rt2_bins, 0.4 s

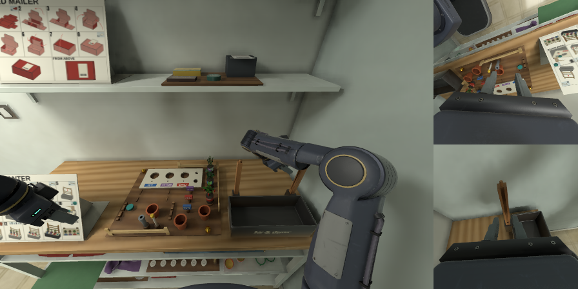R 507 -314 267, -3 -79 -62, -100 6 -2, 29. L 274 417 321, 23 -11 -97, 42 91 0, 40. Base. Camera 59 0 719, 81 -1 -59, -1 -100 0

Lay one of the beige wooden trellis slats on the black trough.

0 144 173 105 190 111 62 187 128 128 128 128 128 128 162 128 128 128
